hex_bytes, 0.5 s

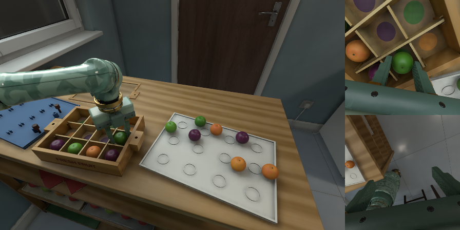R 530 153 124, 0 100 0, 90 0 -44, 110. L -167 401 358, 0 100 0, 84 0 55, 41. Base. Head 26 41. Camera 455, 0 66 75, 100 0 0

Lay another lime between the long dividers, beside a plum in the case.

800800800800800800000804805887800800800A35800800800800800
